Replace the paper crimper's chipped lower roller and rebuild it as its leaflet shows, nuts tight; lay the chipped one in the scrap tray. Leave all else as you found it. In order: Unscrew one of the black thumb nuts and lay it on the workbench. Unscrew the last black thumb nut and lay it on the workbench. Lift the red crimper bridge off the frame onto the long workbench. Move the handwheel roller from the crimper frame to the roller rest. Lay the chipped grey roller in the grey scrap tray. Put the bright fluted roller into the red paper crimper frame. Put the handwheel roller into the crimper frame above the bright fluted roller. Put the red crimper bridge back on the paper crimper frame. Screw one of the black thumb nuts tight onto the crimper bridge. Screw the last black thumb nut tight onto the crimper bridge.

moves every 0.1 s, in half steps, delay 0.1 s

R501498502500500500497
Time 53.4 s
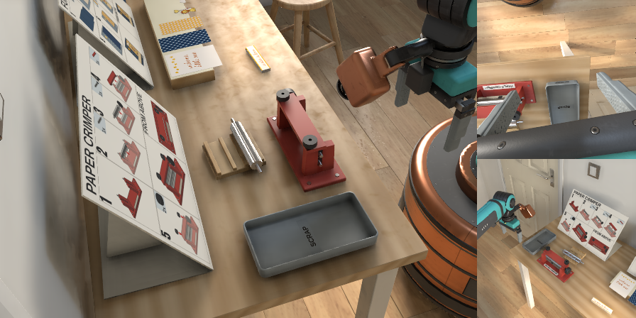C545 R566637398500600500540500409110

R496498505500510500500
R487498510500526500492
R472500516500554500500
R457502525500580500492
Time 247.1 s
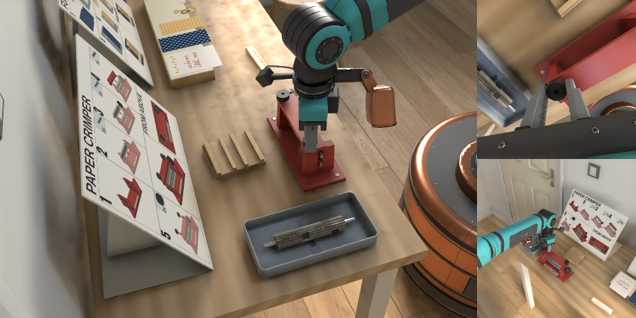C545 R523666420500600500514500599027

R501496502500636500500
R501496502500636500500
R501496502500638500500
R501496502500638500500
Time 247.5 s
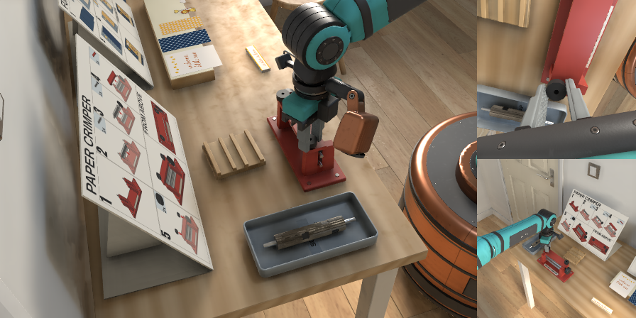C545 R523666420500600500578500563027

R501498502500638500500
R501498502500638500500
R501496502500638500500
R503496501500638500500
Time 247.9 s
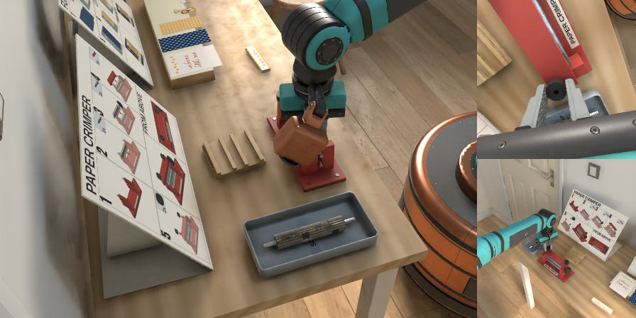C545 R523666420500600500599500487027

R504496502500636500500
R504496502500636500500
R504496502500636500500
R504498502500638500500
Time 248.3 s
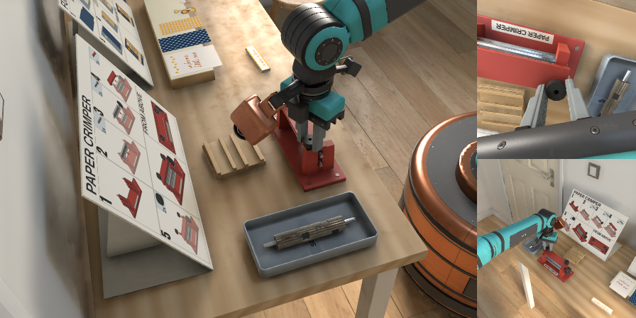C545 R523666420500600500559500420027

R503498501500638500500
R503498501500638500500
R503498501500638500500
R503496501500638500500
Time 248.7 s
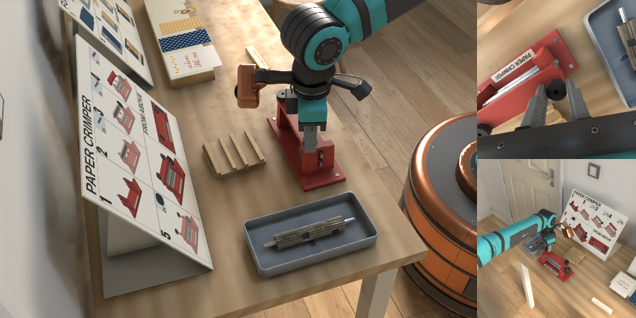C545 R523666420500600500483500402027

R503496501500638500500
R503496501500636500500
R503496501500636500500
R503498501500636500500
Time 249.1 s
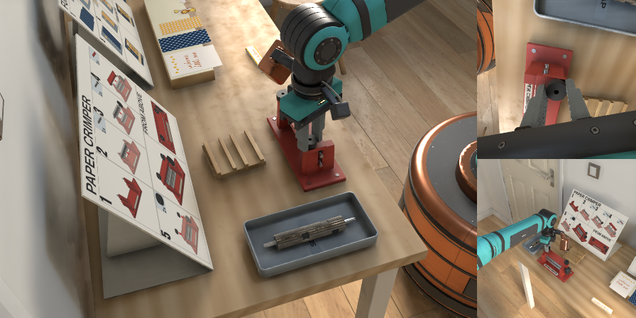C545 R523666420501600500417501445027

R503498501500638500500
R503496501500638500500
R502496499500636500500
R502496499500606500500
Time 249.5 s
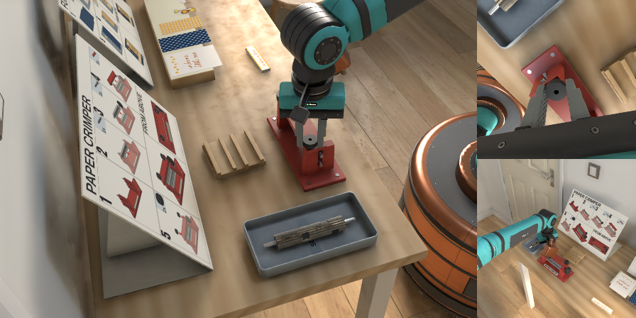C545 R523666420501600500402501522027

R502496499500562500500
hold
hold
hold
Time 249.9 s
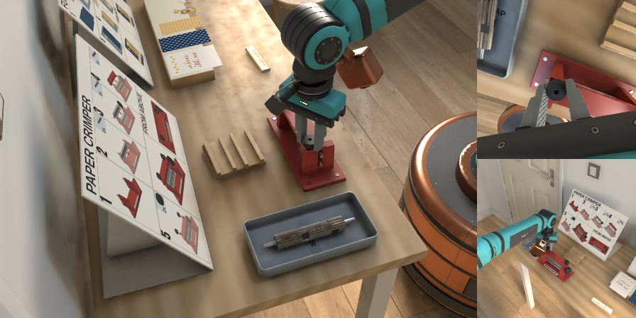C545 R523666420500600500423501564027

R502496499501498502514
R502496499501498502510
hold
R501498502500500500500
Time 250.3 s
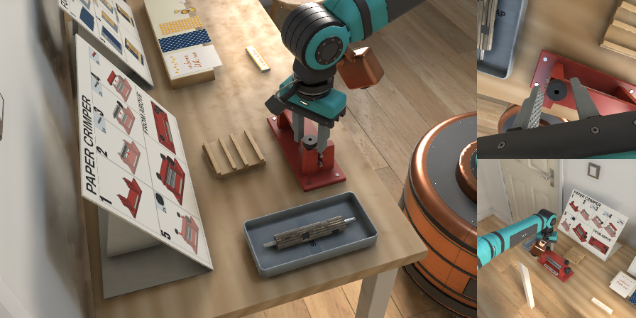C545 R523666420500600500423500564038

R501498502500498500500
R501498502500468500500
R503498501500424500500
R503498501500386500500
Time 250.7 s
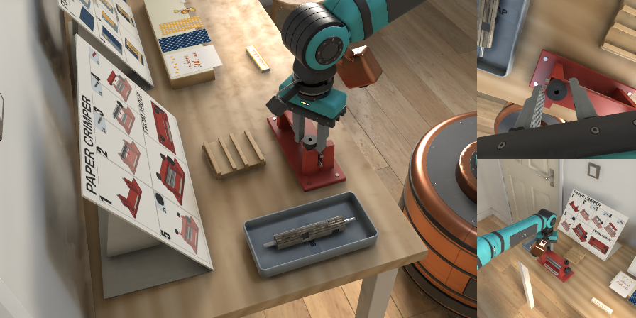C545 R523666420500600500418500557037

R503498501500368500500
R501498502500364500500
R501498502500362500500
R501498502500362500500
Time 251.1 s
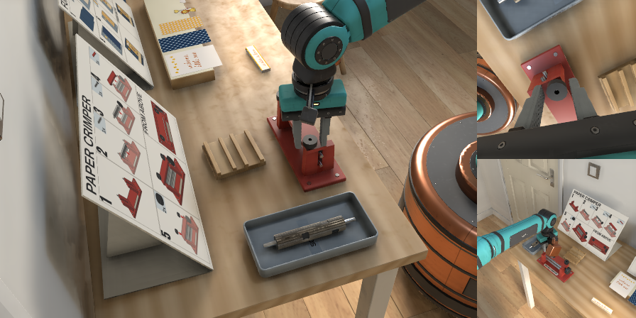C545 R523666420500600500401500485037

R503498501500362500500
R503498501501362502500
R503498501501362502500
R503496501498364501500
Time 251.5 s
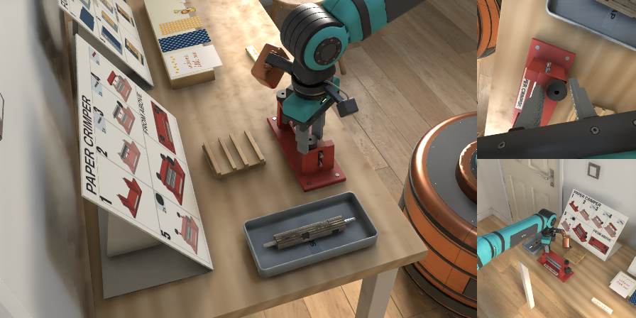C545 R523666420501600500443501418037

R502496499500364500500
R500496500500364500500
R500498500500362500500
R501498502498362501500
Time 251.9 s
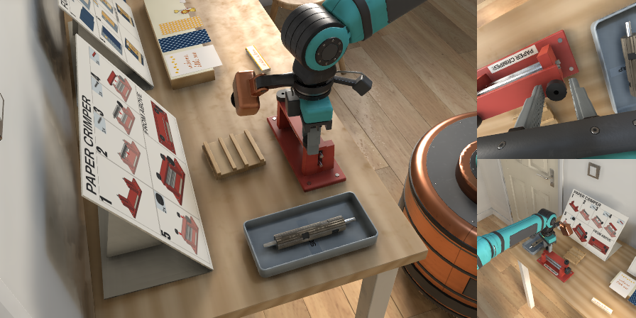C545 R523666420500600501519501402037

R503498501498362501500
R503498501498362501500
R503498501500364500500
R501498502500364500500
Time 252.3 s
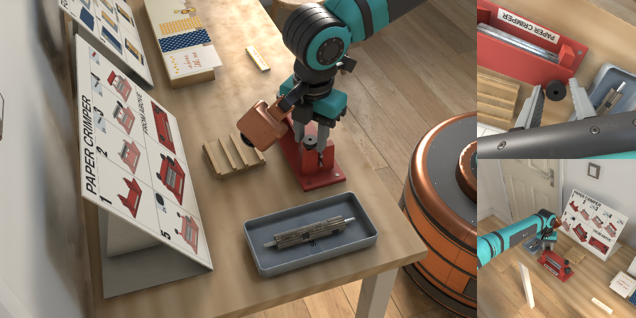C545 R523666420500600500585501447037

R501498502500364500500
R501496502500362500500
R501496502500362500500
R500498500502362499500
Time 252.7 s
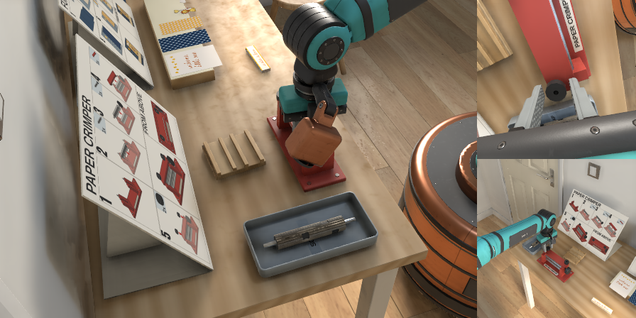C545 R523666420499600500597501524037

R502498499502364499500
R502498499502364499500
R503498501499362498500
R501498502499378498500
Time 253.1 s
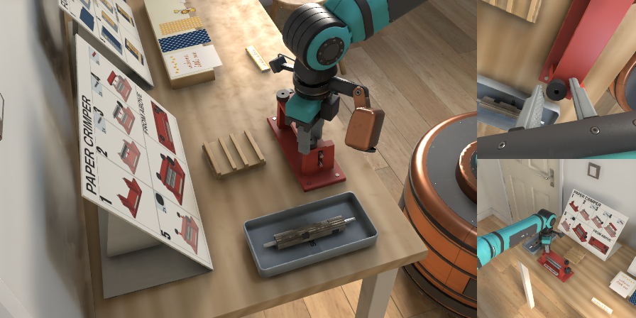C545 R523666420499600500550500587037

R501498502500420500500
R500498500502464499479
hold
hold
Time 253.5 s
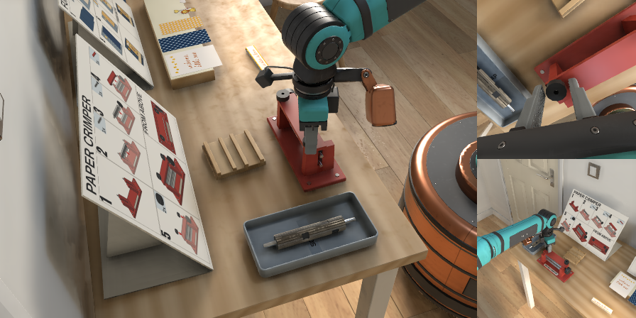C545 R523666420500600500506500600027

hold
R503498501500518500500
R503498501500558500500
R501498502500600500500
R501498502500628500500
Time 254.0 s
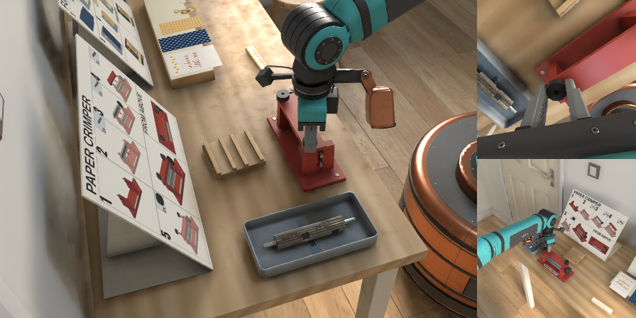C545 R523666420500600500516500599026

R501498502500636500500
R501498502501636502500
R503498501501636502500
R503498501500638500500
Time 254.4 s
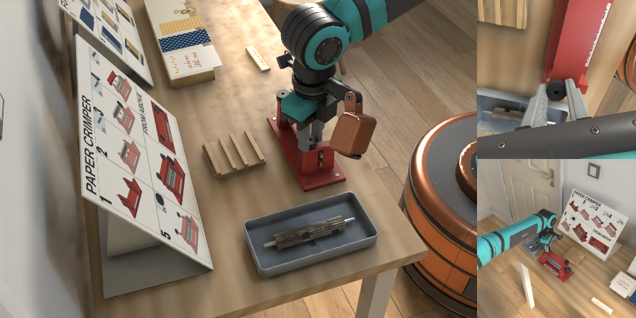C545 R523666420500600500580500560026

R503498501500638500500
R503498501500638500500
R503498501500636500500
R503498501500638500500
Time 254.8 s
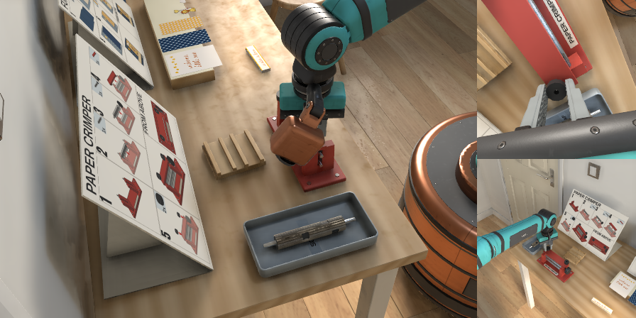C545 R523666420500600500599500483026

R503498501500638500500
R503498501500638500500
R503498501500636500500
R503498501500636500500
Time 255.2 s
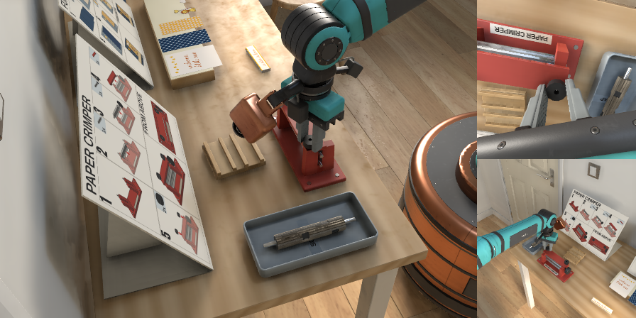C545 R523666420500600500556500417026

R503498501500638500500
R503498501500638500500
R503498501500638500500
R503498501500636500500
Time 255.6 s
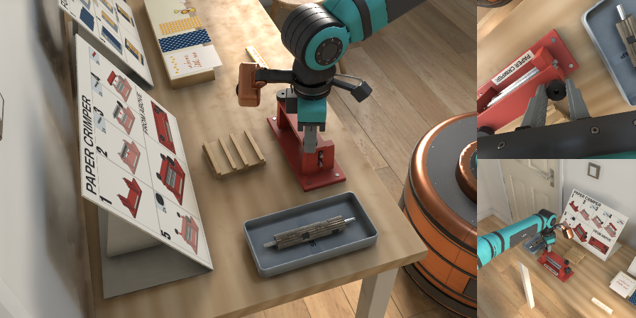C545 R523666420500600500478500402026

R503498501500638500500
R503498501500638500500
R503498501500638500500
R503498501500638500500
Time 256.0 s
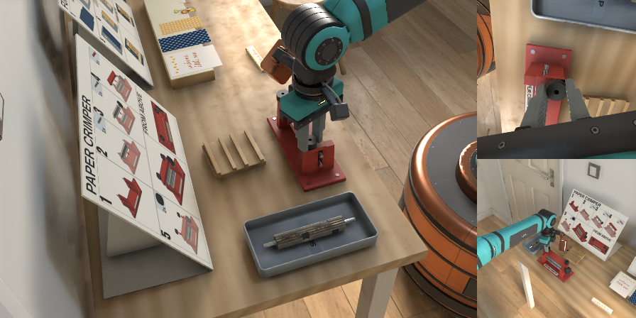C545 R523666420500600500415500448026

R503498501500638500500
R503498501499638498500
R503498501499634498500
R503498501499600498500
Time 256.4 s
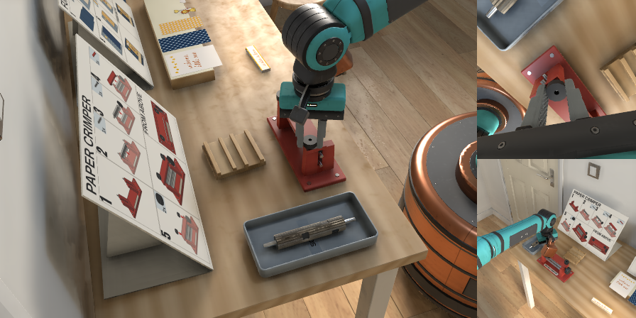C545 R523666420500600500403499525025

R503498501500558500500
hold
hold
hold
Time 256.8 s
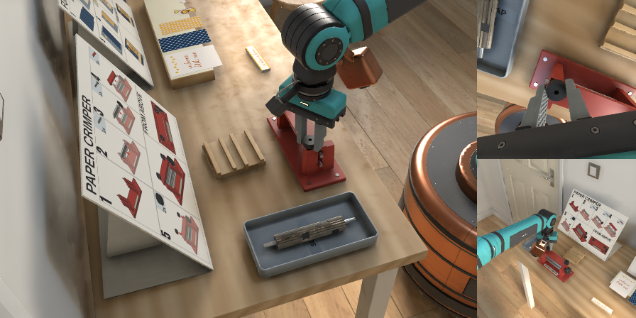C545 R523666420500600500422500562026

R503498501500504500515
R503498501500504500514
hold
hold
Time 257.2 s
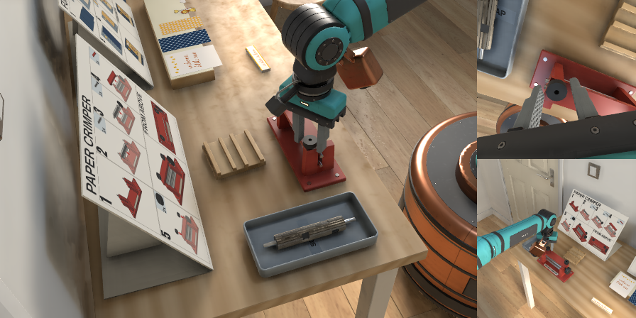C545 R523666420500600500423500563041

R501494502500500500508
R501474502
R503450501500500500515
R512426505498500504500
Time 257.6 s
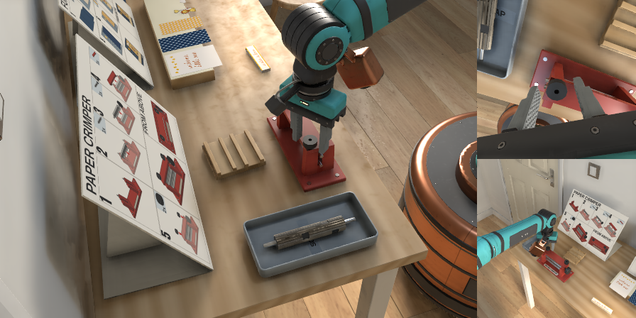C545 R523665420500600500423500564048

R525414511495500507515
R544414520488500523500
R564424530482500541516
R581436536476500554500
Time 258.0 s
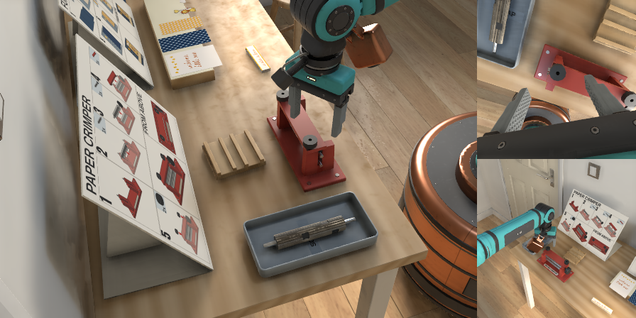C545 R526653421496600498423498564078

R591444540474500559500
R591450540475500556512
R587454537477500555500
R575460533481500546504
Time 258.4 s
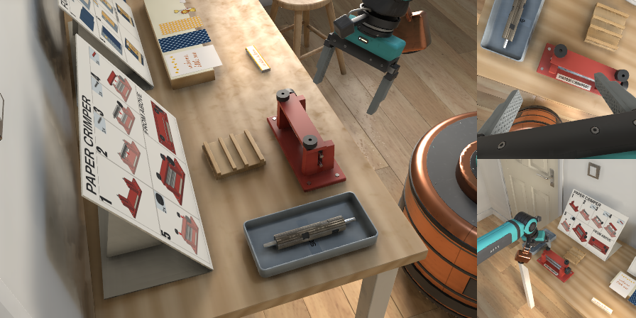C545 R540643428465592484426483565106

R556470525485500534500
R534480515491500519500
R516490507
R506496503498500504500
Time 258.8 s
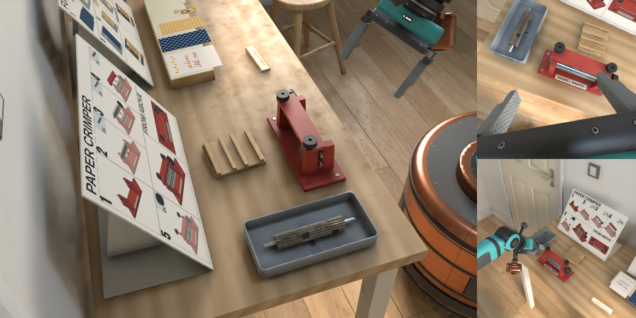C545 R551637432445580476431473567110

hold
hold
hold
hold
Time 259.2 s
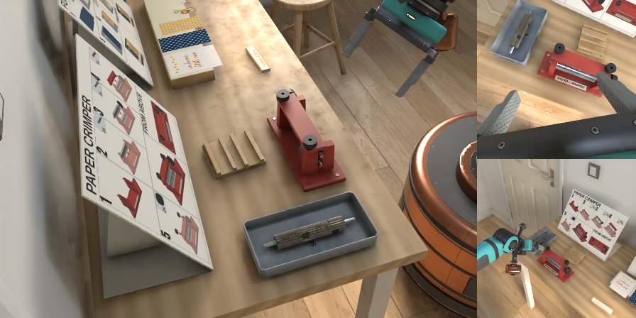C545 R551637432444579475432472568110

hold
hold
hold
hold
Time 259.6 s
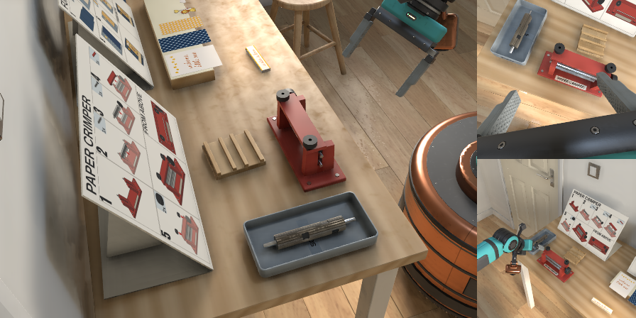C545 R551637432444579475432472568110

hold
hold
hold
hold
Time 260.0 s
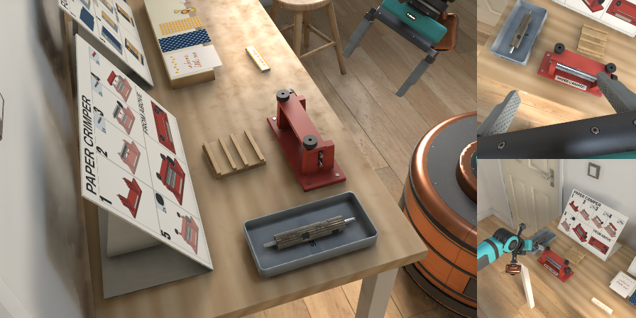C545 R551637432444579475432472568110

done
